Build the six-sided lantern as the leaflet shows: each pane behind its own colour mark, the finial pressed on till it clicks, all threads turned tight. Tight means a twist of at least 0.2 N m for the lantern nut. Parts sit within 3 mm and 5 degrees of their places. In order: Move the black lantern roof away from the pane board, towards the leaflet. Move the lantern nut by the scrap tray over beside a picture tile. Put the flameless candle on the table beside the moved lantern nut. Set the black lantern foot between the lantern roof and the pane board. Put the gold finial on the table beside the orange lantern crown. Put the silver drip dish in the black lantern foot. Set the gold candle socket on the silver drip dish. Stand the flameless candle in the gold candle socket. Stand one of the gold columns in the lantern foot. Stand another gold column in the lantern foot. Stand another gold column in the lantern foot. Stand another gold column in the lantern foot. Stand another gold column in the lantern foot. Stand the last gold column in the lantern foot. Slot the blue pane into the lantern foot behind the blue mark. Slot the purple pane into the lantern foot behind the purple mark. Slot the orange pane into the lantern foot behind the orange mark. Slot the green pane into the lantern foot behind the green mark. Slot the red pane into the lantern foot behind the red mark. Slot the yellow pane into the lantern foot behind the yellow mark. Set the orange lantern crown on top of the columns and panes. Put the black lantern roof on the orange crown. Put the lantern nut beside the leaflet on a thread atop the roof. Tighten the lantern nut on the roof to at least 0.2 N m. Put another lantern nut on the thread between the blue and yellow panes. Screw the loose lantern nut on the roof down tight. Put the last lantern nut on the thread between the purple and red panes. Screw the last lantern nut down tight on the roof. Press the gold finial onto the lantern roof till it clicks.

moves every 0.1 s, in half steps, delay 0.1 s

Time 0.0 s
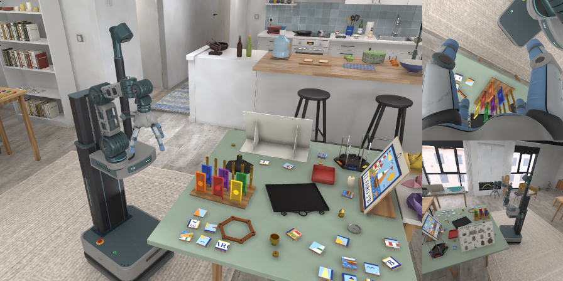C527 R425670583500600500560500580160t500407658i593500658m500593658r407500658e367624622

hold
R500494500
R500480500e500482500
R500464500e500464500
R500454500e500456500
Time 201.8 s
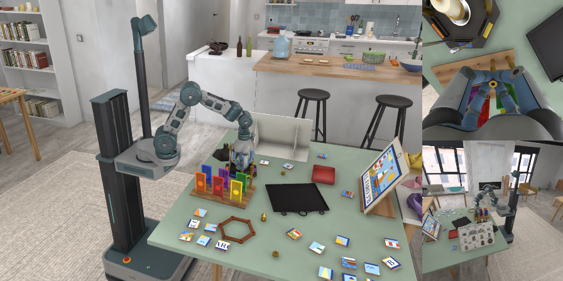C527 R539716606500600500516500401008t500487657i514500657m500515657r486500657e475617603

R500488500
R500466500
R497444505
R493422512
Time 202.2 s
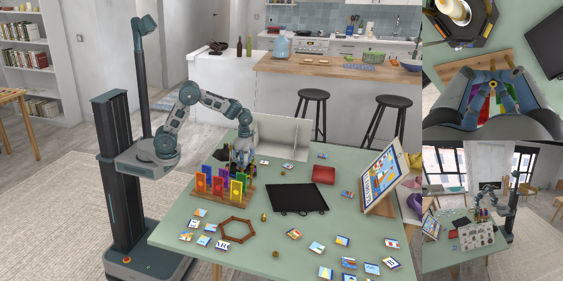C527 R539710607500600500516500401008t500487657i514500657m500515657r486500657e472616604

R489412526
R483414541
R476422553
R469430564
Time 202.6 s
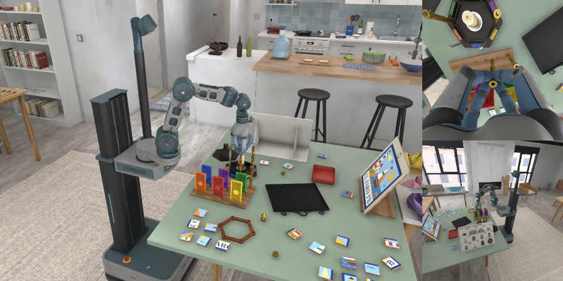C527 R535692615501600500516500401008t500487657i514500657m500515657r486500657e465612606

R467436570
R466438573
R467446570
R470458566
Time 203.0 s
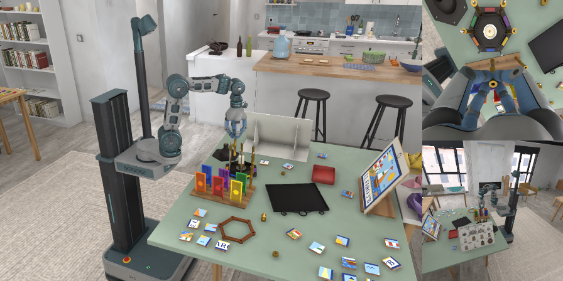C527 R528679629501600500516500401008t500487657i514500657m500515657r486500657e458610610

R476476553
R485500534
R493512517
R495510506
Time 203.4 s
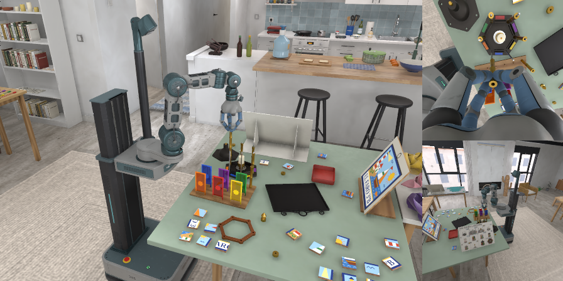C527 R525677637500600500516500401008t500487657i514500657m500515657r486500657e457609612

hold
hold
hold
R502502499
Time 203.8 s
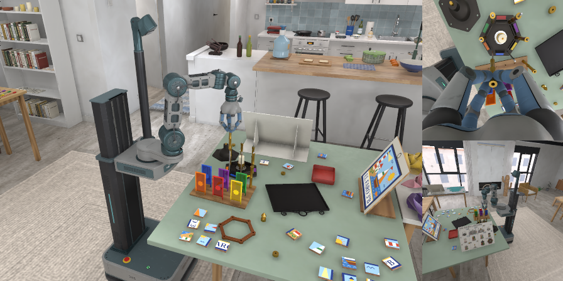C527 R524678638500600500516500401008t500487657i514500657m500515657r486500657e457609612

R501506502498500499500
R501508502
R501510502
R500512500
